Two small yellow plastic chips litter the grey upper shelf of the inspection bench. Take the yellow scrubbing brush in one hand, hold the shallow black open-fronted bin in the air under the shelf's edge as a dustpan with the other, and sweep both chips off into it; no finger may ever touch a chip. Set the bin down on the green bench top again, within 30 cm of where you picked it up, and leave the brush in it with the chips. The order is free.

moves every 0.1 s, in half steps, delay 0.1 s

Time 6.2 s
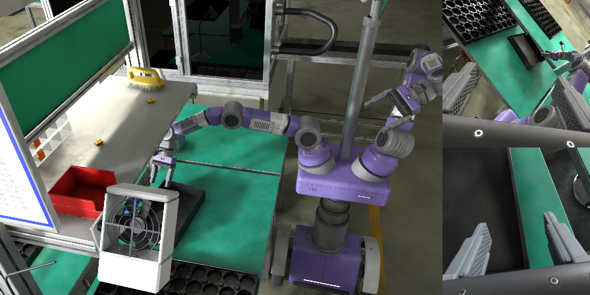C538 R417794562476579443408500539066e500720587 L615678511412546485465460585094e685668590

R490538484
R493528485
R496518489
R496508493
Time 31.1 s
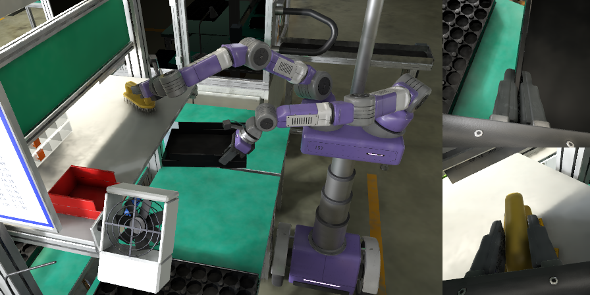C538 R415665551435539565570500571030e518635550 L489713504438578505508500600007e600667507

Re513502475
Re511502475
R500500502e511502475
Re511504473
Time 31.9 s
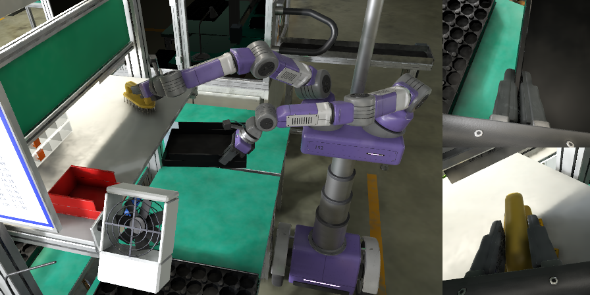C538 R415665551435539565570500571030e523636539 L489713504438578505508500600007e600667507

R500482498e501504494
R498474502500494500500e507488503
R496472511500484500500e523462514
R498476521500474502500e536438527
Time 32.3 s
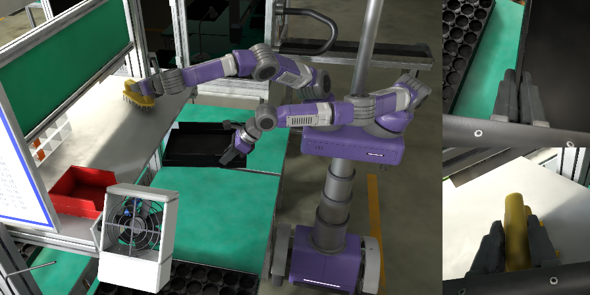C538 R414662551434539564569500572030e525636537 L488714504438578505508500600007e600667507

R502488528500468502500e542432536
R504498528500464500500e542438542 L500496502
R504500528500464498500e536446544 L499494506
R503500526500464498500e530454545 L500488510
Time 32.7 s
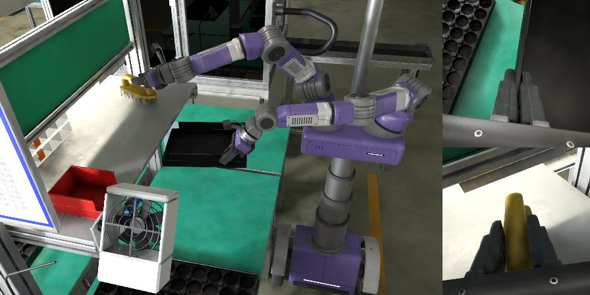C538 R414659556421538548551500586030e533623544 L489713504438578505508500600007e600666507

R502500528500464500500e525462544 L499482515
R502500528500466500500e520472539 L500480518
R499500527500466500500e516482525 L498480521502500498500
R499504527500464500500e510498490 L500480518
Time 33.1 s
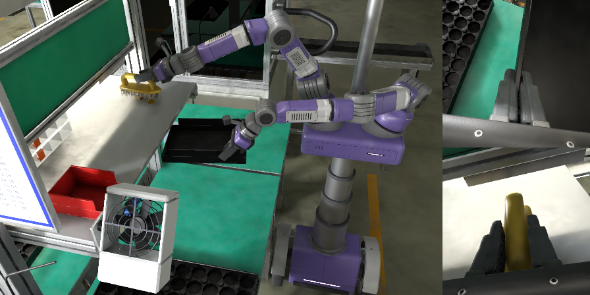C538 R415659562411539525527500596030e538615553 L488710507438578505508500600007e600664508

R497502527500464500500e500516461 L499478516
R495496526500464502500e486518474 L499480515
R495498526500466500500e478508513 L499480515
R492496530500466500500e474502540 L499482515
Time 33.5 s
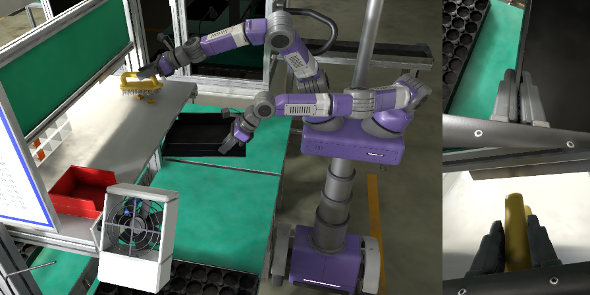C538 R414660568408539501501500600030e538617550 L488706511439579505508500600007e599662510

R494498530500464500500e470502551 L499482513
R494500528498464502500e464508551 L500482508
R493500526498464502500e458516545 L501482504
R494504528500464500500 L501486504
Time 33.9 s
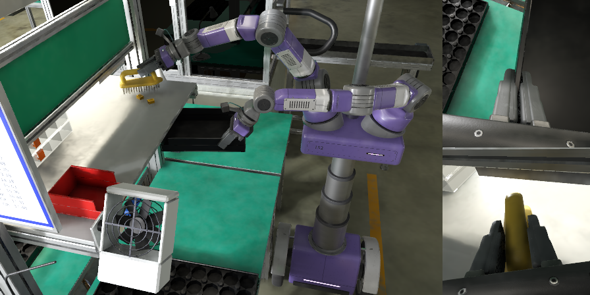C538 R413660574411539477475500597030e532617559 L488702513439579505508500600007e599660511

R494508530500464500500 L499486504
R494510528500468500500 L499486504
R494508522500476500500 L500490502
R499506513500484500500 L500494500
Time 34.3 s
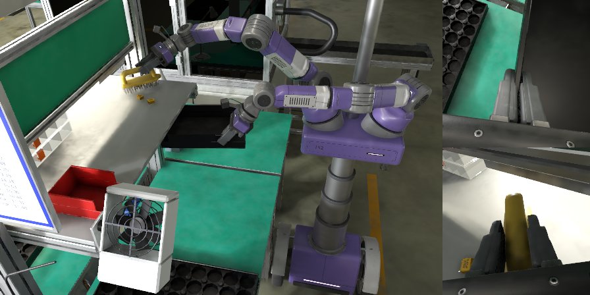C538 R411661580420539455451500587030e521625568 L488699514439579505508500600007e598658512

R501502506
hold
R500498500
hold
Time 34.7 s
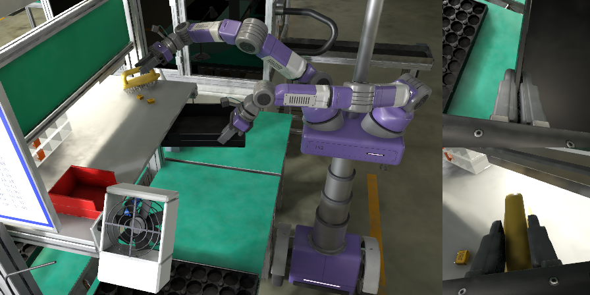C538 R411662582423540450445500584030e518628570 L488698514439579505508500600007e598658512

R502504498
R503512495498500502500
R510514481498498502500
R523510463500494500500
R530502449500486500500
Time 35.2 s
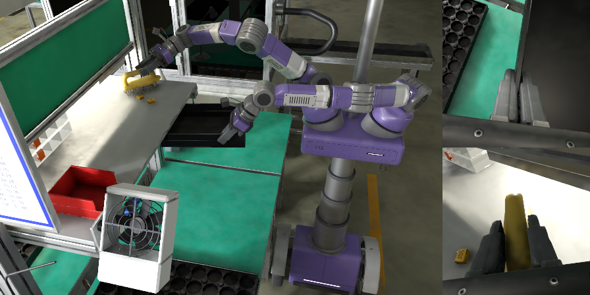C538 R412664580423538449445500584030e519627570 L488698514439579505508500600007e598658512

R531498444500474500500
R530500447500468500500e493506497
R531502451500466500500
R534500450500464500500
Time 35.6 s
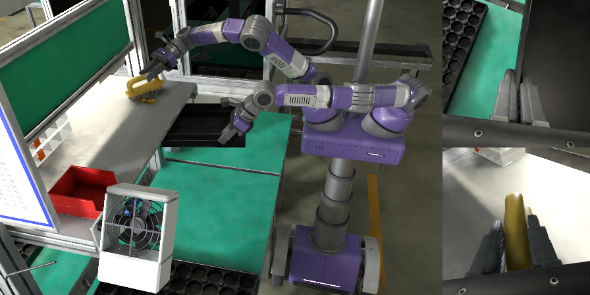C538 R418664569432539438432500574030e521625568 L488698514439579505508500600007e598658512

R539498453500464500500
R542498456500464500500 L502498500
R542498458500466502500
R547500462500468500500
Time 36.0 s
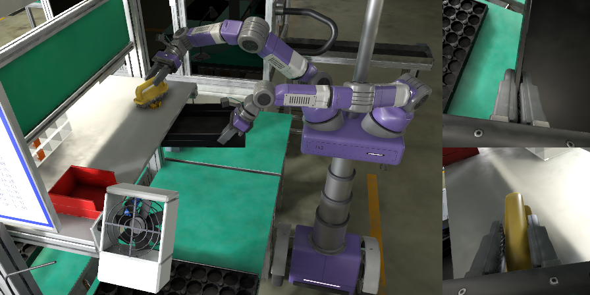C538 R426665559451539422415500553030e519626569 L488698514439579505508500600007e598658512

R554498464500474500500
R557498470500482500500e525476493
R558498476e540464494
R557498478e547458502
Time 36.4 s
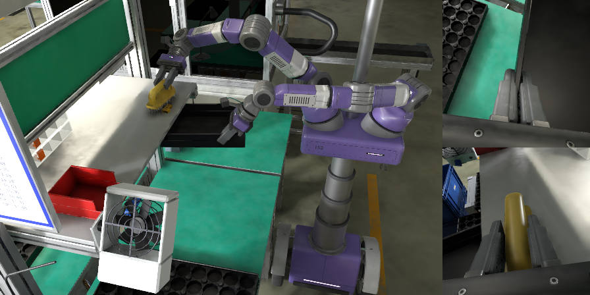C538 R437665551466539414407499537030e522624569 L488698514439579505508500600007e598658512

R551500481
R547500482
R546500484
R540500486
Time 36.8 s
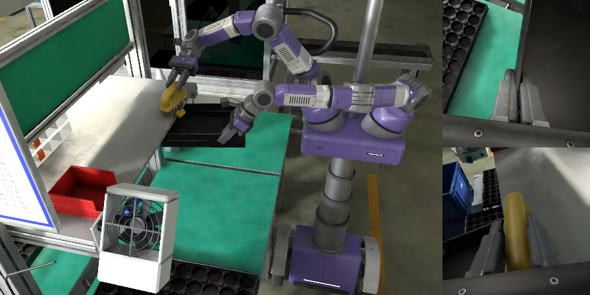C538 R448665547467539414407499536030e532615571 L488698514439579505508500600007e598658512

R532500489
R521500494
hold
hold
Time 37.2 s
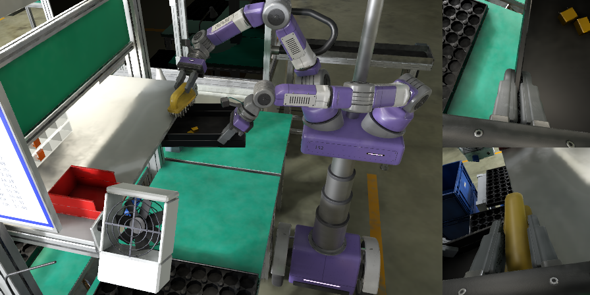C538 R455665545467539414407499536030e540610579 L488698514439579505508500600007e598658512

hold
R500498498
R510496498 L500508500
R529496494 L500522500
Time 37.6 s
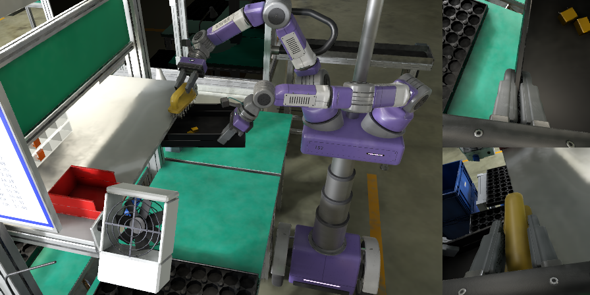C538 R455665544467539414407500536030e540610579 L488698514439579505508500600007e598658512

R550498487498500498500 L500544500500498502500
R570496483 L498564502500492502500
R580500481 L496580503500486500500
R583514478502498502500 L496590499500478500500
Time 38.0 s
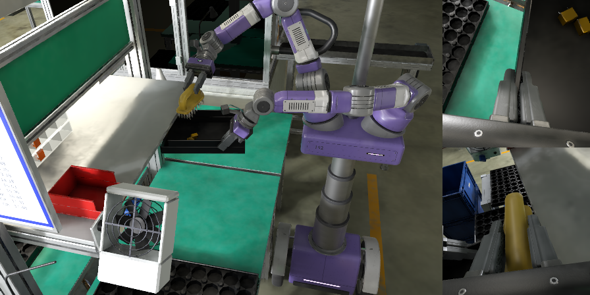C538 R465664542467538414407501536030e551609602 L488707514439579504506500600007e599661510

R573540479502494502500 L496594501502476502500
R546572486500492500500 L500594502502474502500
R519592494500490498500e451510490 L505592503500476500500
R507594496502490498500 L507584505500478500500
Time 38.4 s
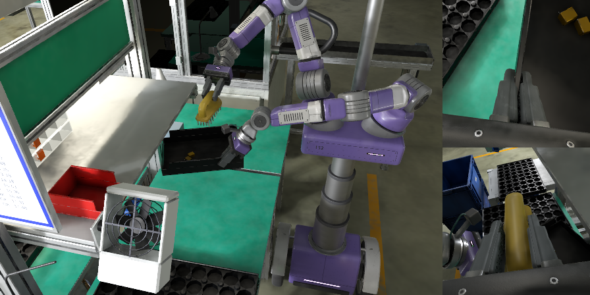C538 R479673538469539413406499533030e557611611 L487727514439579493488499599007e596666512

R506586499502492500500 L511578504500478500500
R510578500502494500500e446532513 L519574504500478500500
R508576500500494500500e449558558 L522570506500480500500
R506584501500492500500e446572566 L522572508502480500500
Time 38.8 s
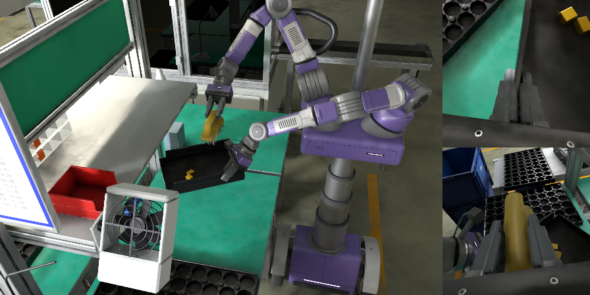C538 R481691537475539412404500527030e544614609 L489745515441579483472500596007e593670516

R508594500502490500500e443580559 L526580509502478502500
R509600496504490499500e444586553 L536586507500474502500
R511602496502492500500e445592542 L544584507500474500500
R512602498502492500500e449592531 L545578511500476500500
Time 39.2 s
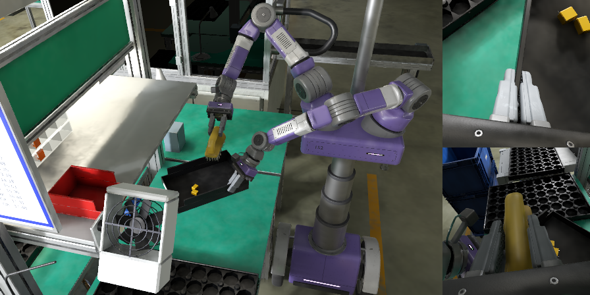C538 R483711537481540410402500521030e532632623 L495762516444578473457500590007e590675520

R512602500502490500500 L537562509500480500500
R510602498502490500500 L524542505500486500500
R510602498502490500500 L513520501502492502500
R510594498502492500500
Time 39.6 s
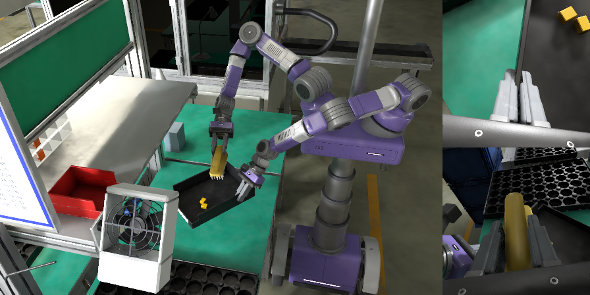C538 R485733536487541409401500514030e522653628 L503775518449579465444501583007e588681523

R508576498502494500500
R506552499500496500500
R502524500500498500500
R500506502
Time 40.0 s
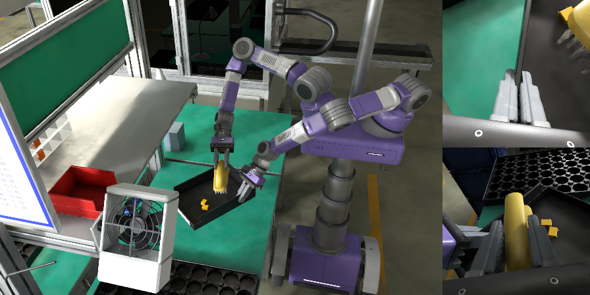C538 R487750536492541409400500509030e517667628 L504776518449579465443500582007e589681523

hold
hold
hold
hold
hold
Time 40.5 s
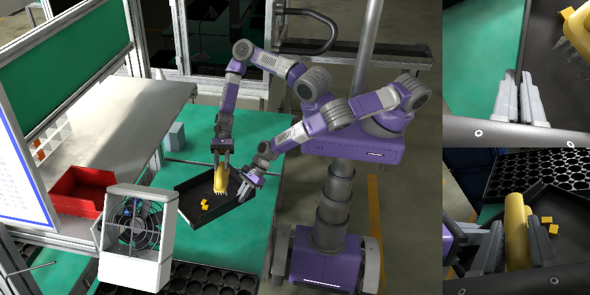C538 R487751536492541409400500509030e517668628 L504776518449579465443500582007e589681523

R500498500
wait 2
R500498500
R500504500e497500495 L500504500e500506502
R500516500e497512495 L500516500e500518502
R500532500e500530498 L500532500e500534502
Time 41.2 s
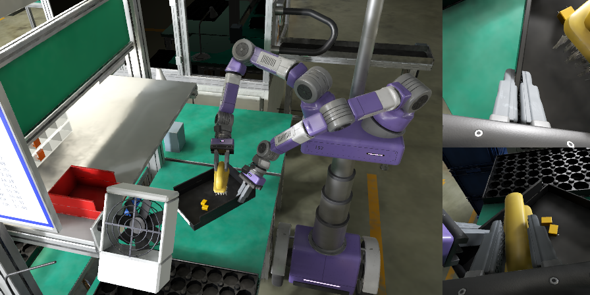C538 R487752536492541409400500509030e516668628 L504777518449579465443500582007e588682523

R500544500e500546500 L500546500e500546500
R500554500e498554500 L500554500e498554502
R500548500e498550500 L500548500e498548502
R500538500e500538500 L498536500e500540500
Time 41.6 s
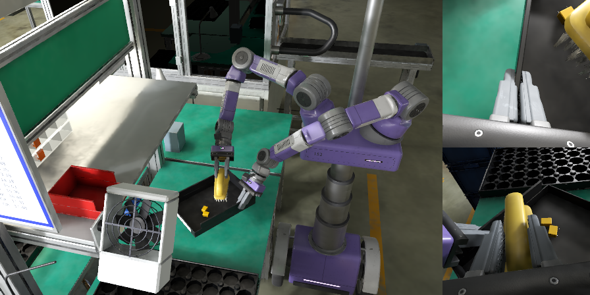C538 R486762536492541409400500509030e516677628 L504787518449579465443500582007e588691523

R500534500e502536500 L498534500e500536500
R502542500e500542500 L500540500e500542500
R500540500e500542502 L500540500e500542500
R500532500e500534500 L500532498e500534500
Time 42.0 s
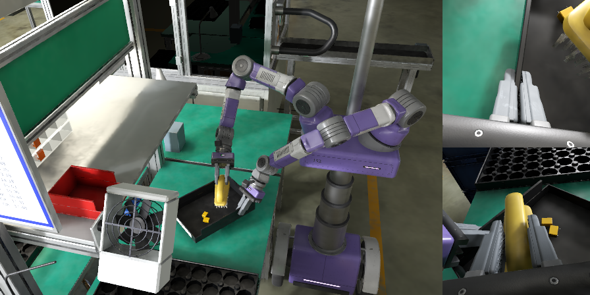C538 R487770536492541409400500509030e516686628 L504796518449579465443500582007e588700523

R500530502e502530500 L500528500e500530500
R502532502e502532500 L500532500e500534498
R500526500e502528500 L500528500e501532496
R500512498e502514500
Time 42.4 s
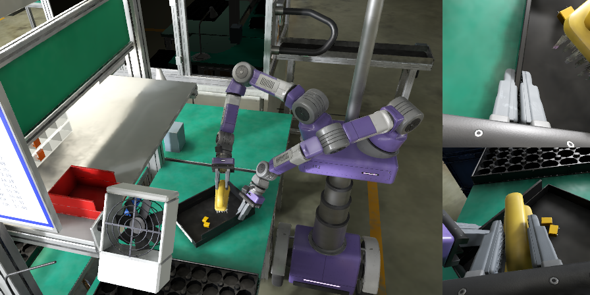C538 R487777536492541409400500509030e516693628 L504803518449579465443500582007e588707523

R500504500e500504498 L500502500
Re500502500
hold
hold
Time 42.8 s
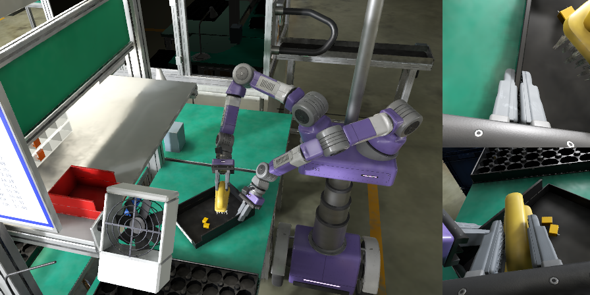C538 R487778536492541409400500509030e516695628 L503803518449578465443500582007e589709523

R500512500
R500526502 L502502500
R501540504 L500504500
R501548504502498500500 L500504500
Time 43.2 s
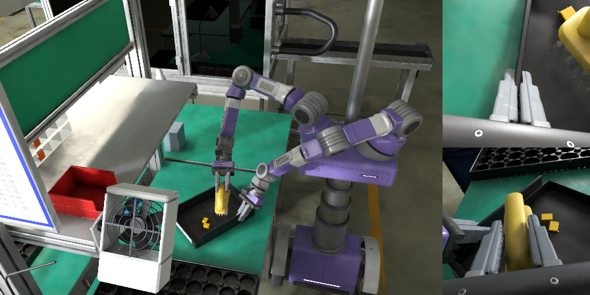C538 R487782536492541409400500509030e516697628 L504804518449578465443500582007e589709523

R500542502
R500530500
R500520500
R500514500
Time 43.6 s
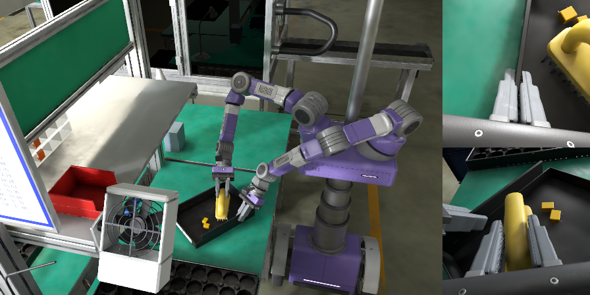C538 R487790537493542410400500508030e514704627 L503804518449578465443500582007e589709523

hold
R500502500
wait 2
R500502500500502500528 L500504500500500498535
hold
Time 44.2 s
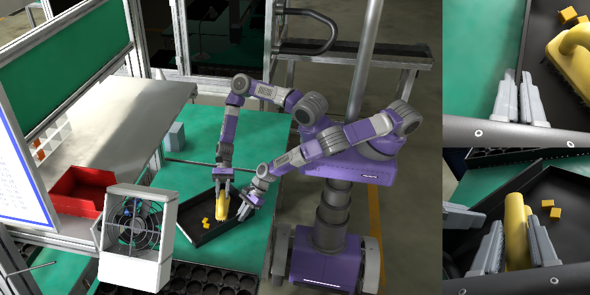C538 R487791537493542409400500508030e514706627 L503804518449578465443500582007e589709523

R500502500502500500500
hold
hold
hold
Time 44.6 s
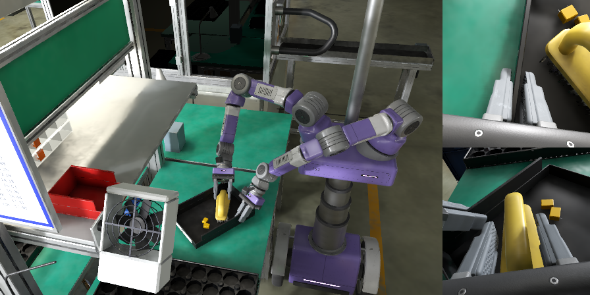C538 R487791537493542410400500508055e515706627 L504804518449578465443500582022e588710523

hold
hold
hold
hold
R501492504 L502492502
